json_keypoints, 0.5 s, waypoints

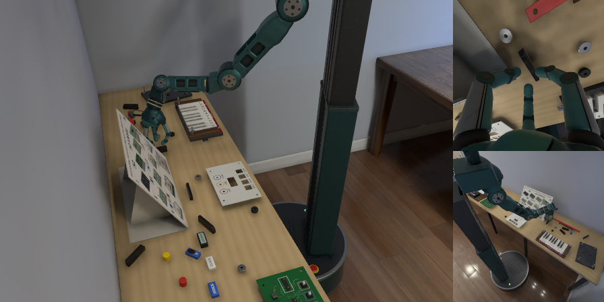R 600 65 61, 0 0 -100, -58 -81 0, 31, tips 0 -24 152, 20 12 152, -20 12 152. Base. Camera 185 1385 954, 8 -81 -58, -100 -8 -3
{"arm": {"points": [600.1, 65.3, 181.2, 614.9, 85.5, 61.1, 585.5, 44.5, 61.2], "thumb": [0.0, -24.0, 152.2], "index": [20.2, 11.6, 152.5], "middle": [-20.3, 11.7, 152.1]}, "base": [0.0, 0.0, 0.000]}

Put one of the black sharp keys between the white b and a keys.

{"arm": {"points": [605.2, 66.6, 149.3, 620.0, 87.0, 29.2, 590.0, 45.9, 29.3], "thumb": [0.0, -24.5, 152.8], "index": [20.0, 11.5, 152.8], "middle": [-20.8, 12.0, 152.1]}}
